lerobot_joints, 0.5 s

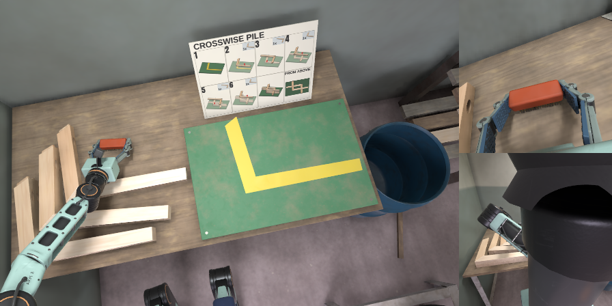R joints -50 65 -47 97 -12 -12 -115, 742 98 10, 78 -17 -61, -21 -98 0, 95. Torso joints 231. Base. Camera 291 -235 1061, 28 -6 -96, -26 -96 -2
{"j1.pos": -49.6, "j2.pos": 64.9, "j3.pos": -47.1, "j4.pos": 96.6, "j5.pos": -11.6, "j6.pos": -11.6, "j7.pos": -115.3, "grip.pos": 69, "t1.pos": 230.6, "forward.pos": 0.0, "left.pos": 0.0, "turn_left.pos": 0.0}

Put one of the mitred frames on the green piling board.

{"j1.pos": -49.1, "j2.pos": 64.7, "j3.pos": -46.5, "j4.pos": 96.4, "j5.pos": -12.0, "j6.pos": -11.3, "j7.pos": -115.4, "grip.pos": 87, "t1.pos": 230.5, "forward.pos": 0.0, "left.pos": 0.0, "turn_left.pos": 0.0}
